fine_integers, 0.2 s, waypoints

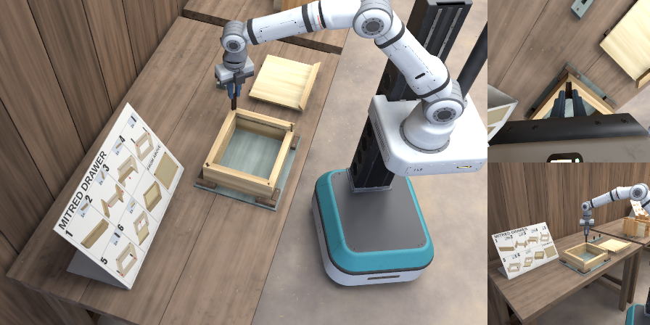R -56 -624 163, 1 0 -100, -35 94 0, 13. Base. Camera 1034 -730 1303, -58 8 -81, 9 100 3
-5630,-62429,16271,-5600,30809,-16,1301,0,0,0

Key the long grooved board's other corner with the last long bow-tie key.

-5640,-62436,14850,-5598,30801,-18,0,5,-1,-7
